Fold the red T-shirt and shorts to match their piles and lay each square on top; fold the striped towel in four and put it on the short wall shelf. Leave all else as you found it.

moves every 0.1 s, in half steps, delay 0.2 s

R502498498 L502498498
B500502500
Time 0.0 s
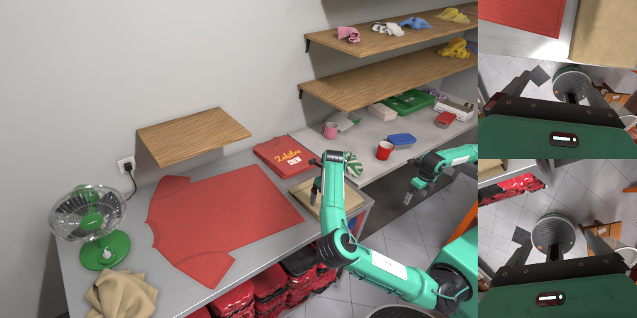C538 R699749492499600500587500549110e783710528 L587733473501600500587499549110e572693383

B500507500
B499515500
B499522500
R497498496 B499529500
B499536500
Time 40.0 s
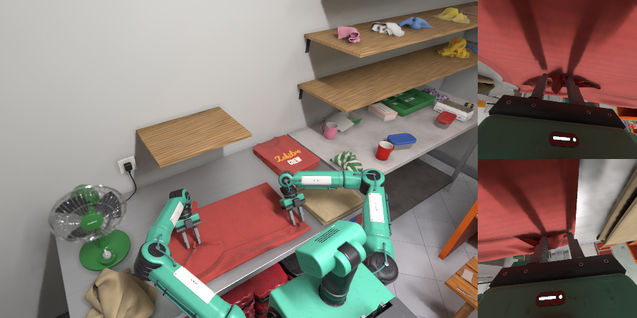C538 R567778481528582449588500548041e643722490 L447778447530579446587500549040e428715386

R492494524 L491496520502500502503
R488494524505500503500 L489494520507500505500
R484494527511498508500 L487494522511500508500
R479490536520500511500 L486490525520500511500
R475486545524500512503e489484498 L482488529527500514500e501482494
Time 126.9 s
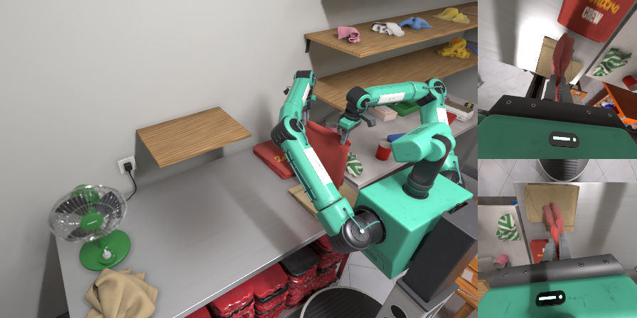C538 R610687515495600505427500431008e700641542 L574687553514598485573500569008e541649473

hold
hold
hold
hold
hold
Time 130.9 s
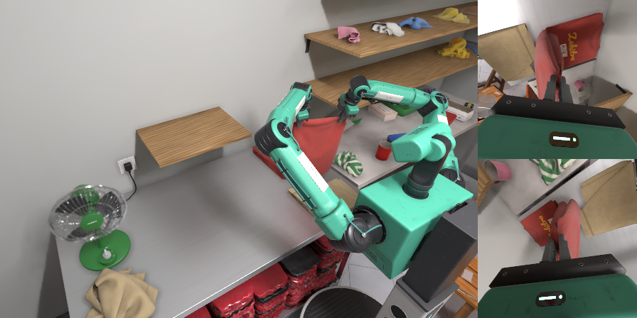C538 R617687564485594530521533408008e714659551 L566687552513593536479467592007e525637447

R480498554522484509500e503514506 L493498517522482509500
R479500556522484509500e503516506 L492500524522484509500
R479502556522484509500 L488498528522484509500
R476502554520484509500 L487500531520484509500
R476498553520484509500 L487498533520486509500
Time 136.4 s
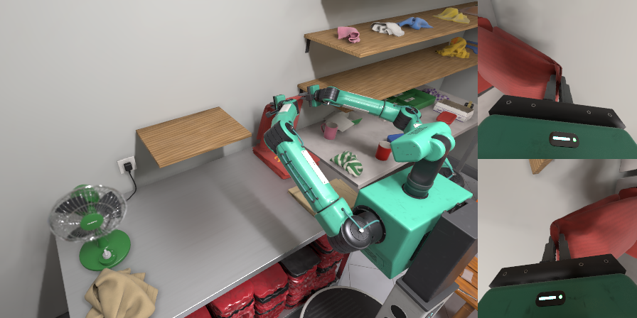C538 R582690638444537574520593469008e698682560 L538690609468537587479407532007e535652471

hold
Re492492499
R499498496e495468493
Re490452489
Re488444486
Re485444484
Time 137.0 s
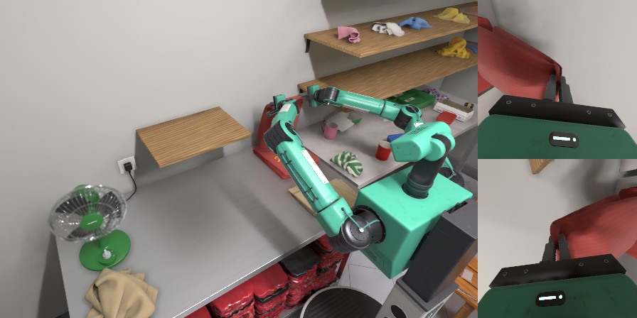C538 R582690638443537574520593469008e698676559 L538690609468537587479407532007e535653471

Re483444483
Re478444479
Re474446478
Re470448477
R501496496e468450475
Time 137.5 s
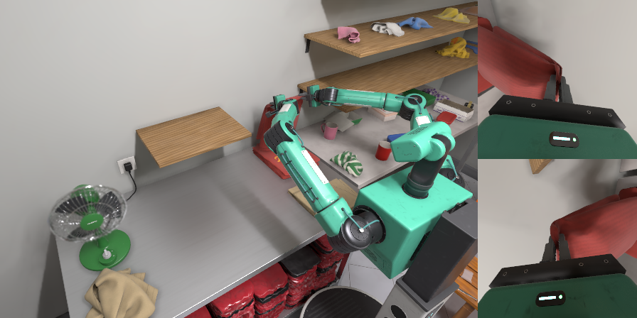C538 R582690637443537574520593469008e695660553 L538690609468537587479407532007e535653471

Re463452474
Re459454472
Re462464476
hold
R502498498
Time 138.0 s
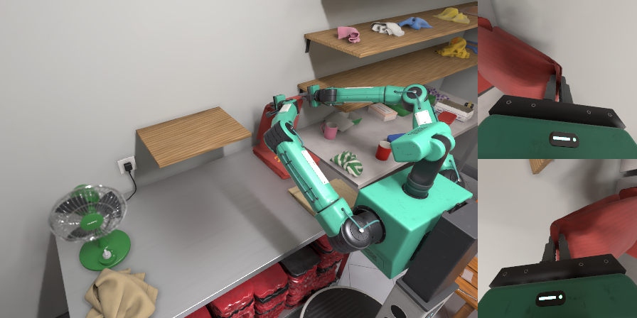C538 R582690637443537573520593469008e689648547 L538690609468537587479407532007e535652472

hold
hold
R501498496502502500500
hold
R493498505e485516508 L493498507502500502500
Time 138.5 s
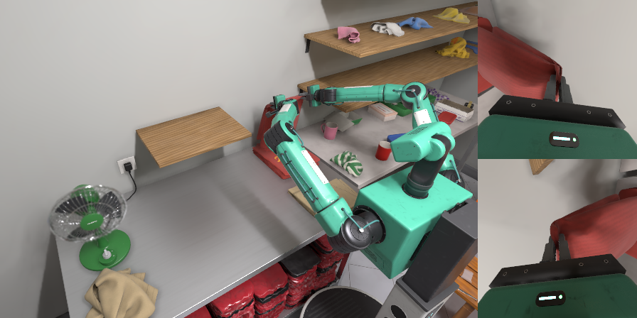C538 R582690638443538573521593468008e687646545 L538690609468537587479407532007e535652472

R485498521502502500500e476532516 L485498523
R480502530504502501500e473544523 L481502531504500501500
R481504531504502501500e473548523 L481502533504500501500e505546530
R481500531504504501500e471550521 L483500531505500503500e505548530
R480498530504504501500e469554521 L480500528
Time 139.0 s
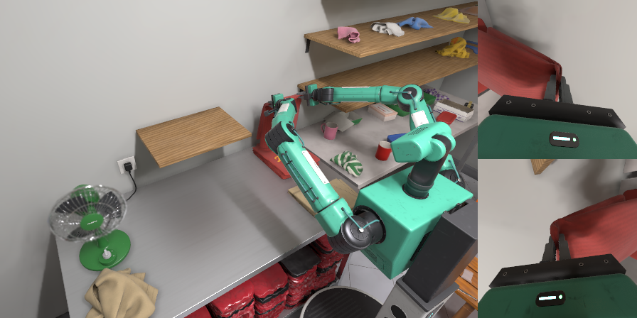C538 R579691643445536575520593470008e684653549 L535691614468535588480407530007e537658476

R482500527504504501500e467554520 L480500528504500501500
R482504529506504501500e464554516 L482502529507500503500
R480506530506504501500e460558515 L483506531
R482508529507504503500e459554511 L480506530505500503500
R486510525507504503500e461548506 L483508523507500503500
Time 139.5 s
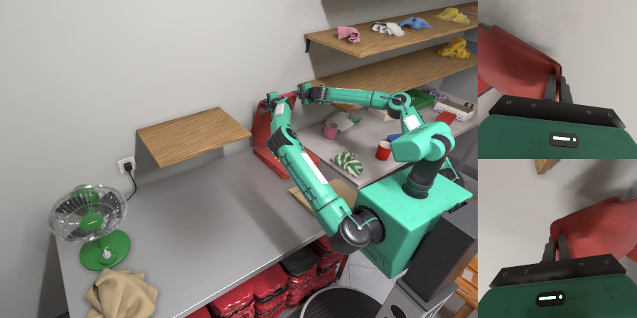C538 R573692652447533578518594472008e676665553 L530692624467532589482405527007e541666483

R488510516 L488512516
R492514511 L489512510
R491514508502500502500 L493516507502500502500
R493518505 L495518507
R496522503502500502500 L496522503502500502500
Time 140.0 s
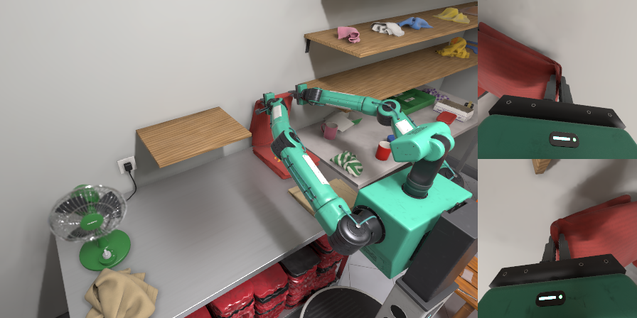C538 R570696658449531580517595474008e670673554 L526696630467529590483405525007e545674487

R500516500 L498516498
hold
hold
R501496492502500500500
hold
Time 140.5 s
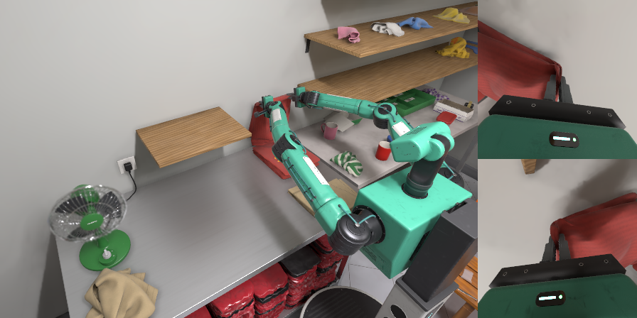C538 R569700660448530580516596475008e668676554 L525700632466528590484404524007e546677489

hold
R501498496
hold
hold
L504496489
hold
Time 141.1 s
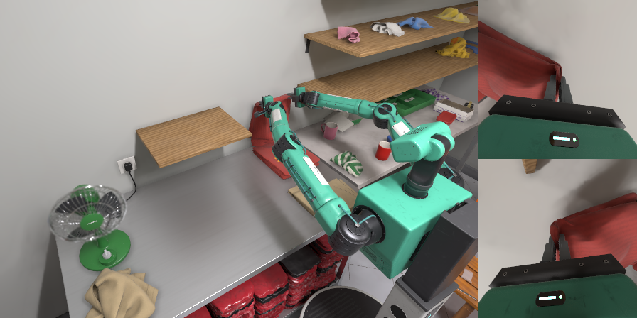C538 R569700660449529581516596476008e668676554 L525700632466528590484404524007e546677489

hold
hold
L501496494
hold
hold
hold
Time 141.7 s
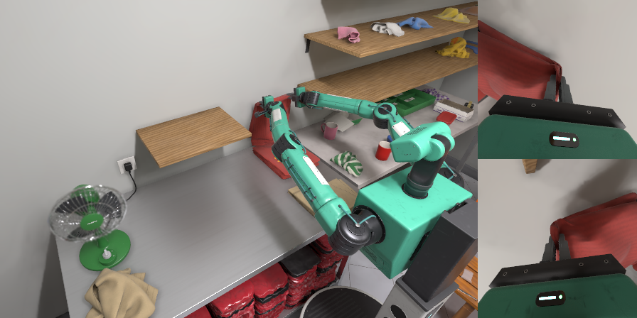C538 R569700660449529581516596476008e668676554 L525699631466528590484404524007e545676488

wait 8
R509502482500500500500 L507502481500500500500
R516508471498500498500 L515508469498500498500
R521510468495500497500 L519510465497500496500
R519512469 L519514469497500496500
R518516471498500498500 L516516471496500499500
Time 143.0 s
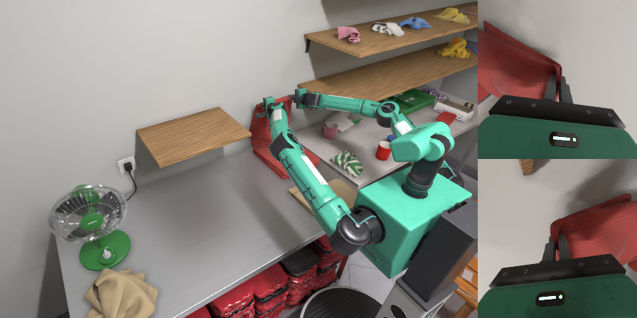C538 R571701657449531580517595474008e672674555 L527701628467530589483405525007e542673486

R516520471498500498500 L516520471496500499500
R516518473495500497500 L516520471495500497500
R516518471493500497500 L516520471495500497500
R516518471493500497500 L514518471495500497500
R516520473495500495500 L516520473495500497500
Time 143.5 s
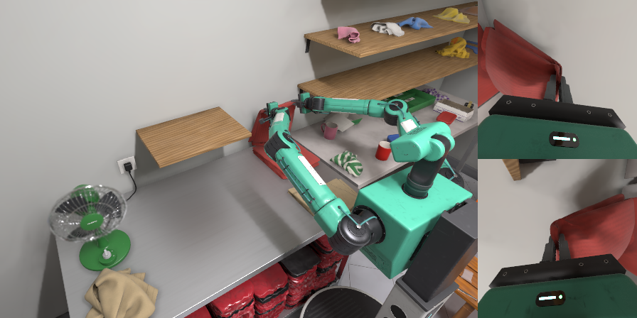C538 R575706650449535579519594471008e680672556 L532706621467534588481406529007e537670482

R516522475495500495500 L516522475493500497500
R514524475495500497500 L514524475493500495500e498498498
R514524475495500497500 L512524476495500495500
R514524475495500497500e504496499 L512524476495500497500
R512524476495500497500e502500500 L512526476495500497500
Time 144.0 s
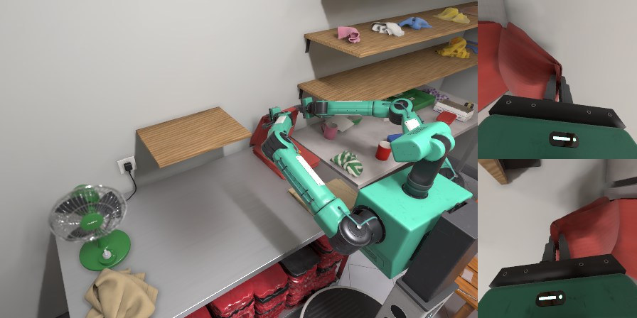C538 R579713644451541577522591466008e686671557 L536712615469540586478409534007e534668479

R512522476495500497500 L512524476495500497500
R513524478495500497500 L512524476495500497500
R513522480495500497500 L513522478496500499500
R508514485 L508514485498500498500
R503504491
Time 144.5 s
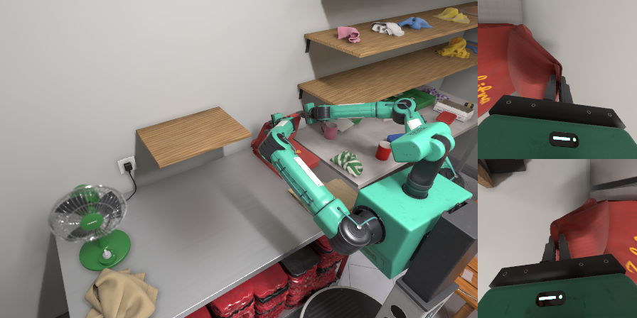C538 R583720638452546575525589461008e691671557 L539720609470545584475411538007e531668477

hold
hold
hold
hold
R501494496 L500498500
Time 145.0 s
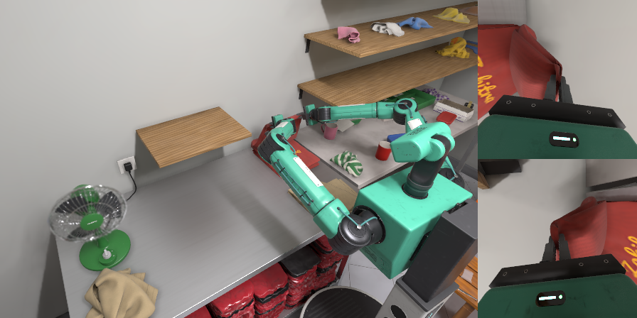C538 R583721637452547575526588461008e691671557 L540721609470545584475411539007e531668477

hold
hold
hold
R506508489498500498500 L504508489498500498500
R513520480493500497500 L511518480495500497500
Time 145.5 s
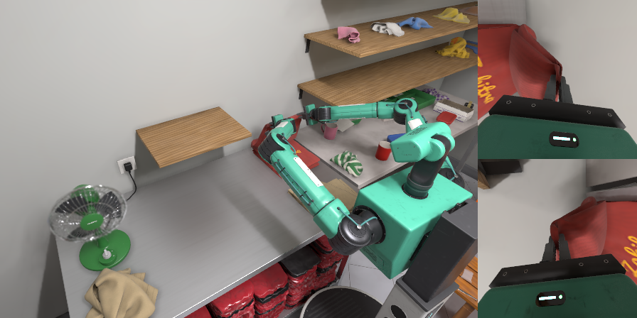C538 R583721637452547575526588461008e691671557 L540721609470545584475411539007e531669477

R514524475493500495500 L512524476493500495500
R515524477493500495500 L512524476493500495500
R512524476493500495500 L512526476493500495500e500502502
R513524478493500495500 L512526476493500495500
R513524478493500495500 L513524478493500497500
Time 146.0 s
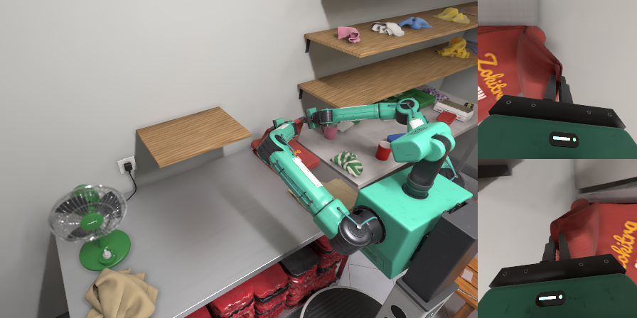C538 R587727633454552572528585456008e694671557 L542727604472551582472414543007e529669476

R513526478493502495500 L513526478493500497500
R513526478493502495500 L513526478493500495500
R512526476493500495500 L513526478493500495500
R515524477493500495500e511524506 L513524478491500495500
R515526477493500495500 L513524478491500493500
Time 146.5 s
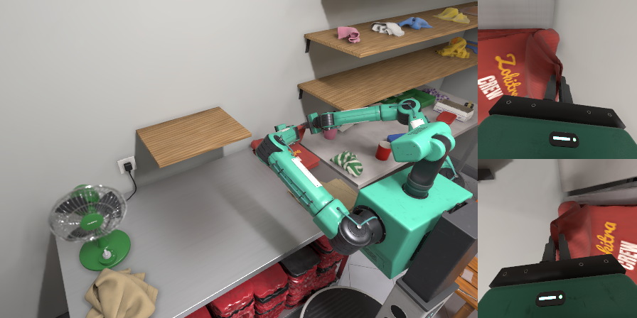C538 R590735627457559568532581450008e697672558 L546735599474557578468419549007e528670475

R513526478491500495500 L513524478491500493500
R511524478491500493500 L513526478491500495500
R512526476491500493500 L510526476493500495500
R513526478491500495500 L512528476491500493500
R513526478491500495500 L513526478491500493500
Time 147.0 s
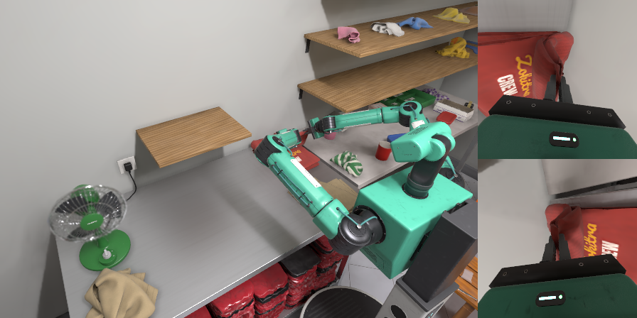C538 R593742622460566564536576445008e699675558 L549742594477564574465424555007e527670475

R513526478491500493500 L513526478491500493500e503506506
R513526478491500493500 L511528478491500495500
R513526478491500493500 L513526478491500495500
R515526477491500493500 L513528478491500493500
R513526478491500493500 L511526478491500493500
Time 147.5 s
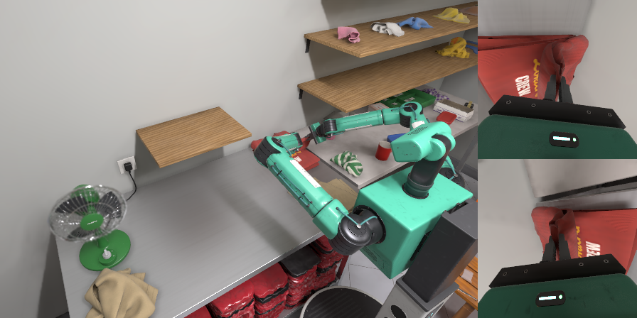C538 R597750616464573558539568438007e700676559 L553750588481571568461431561007e526672475

R513526478491500493500 L511526478491500493500
R513526478491500493500 L513526478491500493500
R513526480491500493500 L513526478489500494500
R513526478489500494500e492506501 L513526478489500494500
R513526478489500494500e490506502 L513528478489500494500
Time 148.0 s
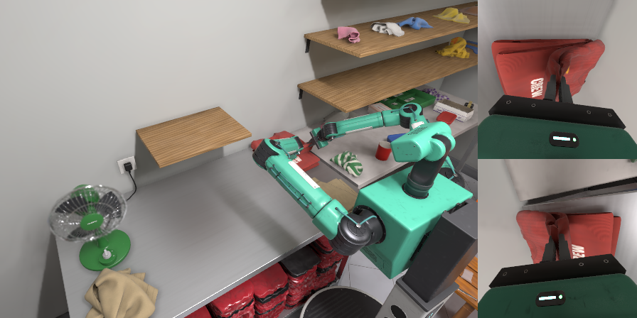C538 R600757612468579552543561433007e701678559 L556757584485577562457438566007e525674475

R511528480489500492500e490508502 L511530480489500492500
R511530480489500492500 L511528480489500492500
R511530480487500492500 L511528480487500492500
R511528480484500490500 L511530480486500490500
R509526482486500490500 L510528484486500490500
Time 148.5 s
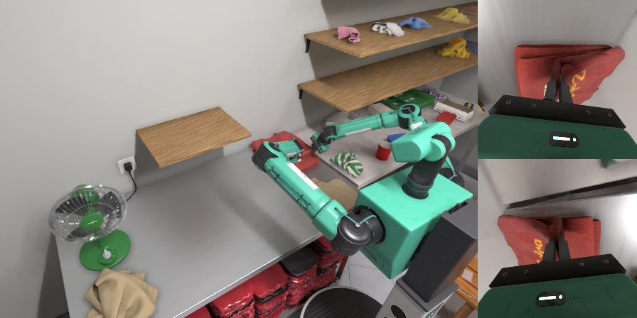C538 R603766606474587542547549427007e700680559 L559766578491585552453450573007e525679476

R504516489491500493500 L504518489491500493500
R503506493 L503506493
hold
R502504498
hold
